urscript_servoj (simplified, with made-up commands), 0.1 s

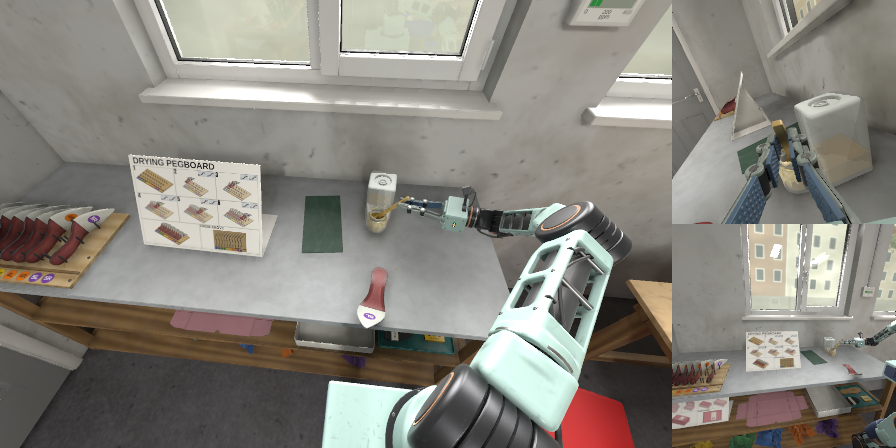R joints 40 84 24 61 54 80 45, 642 -14 141, 28 96 -11, 96 -28 -3, 13. Torso joints 408. Base. Head 6 49. Camera -2 143 762, 66 7 -75, 10 -99 0
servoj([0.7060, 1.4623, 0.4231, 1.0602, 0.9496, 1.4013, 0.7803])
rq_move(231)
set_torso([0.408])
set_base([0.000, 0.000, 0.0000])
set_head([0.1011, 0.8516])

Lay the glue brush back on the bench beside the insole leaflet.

servoj([0.6785, 1.3617, 0.4012, 1.1267, 0.9246, 1.3422, 0.7936])
rq_move(239)
set_base([0.000, 0.000, 0.0001])
set_head([0.0982, 0.8502])
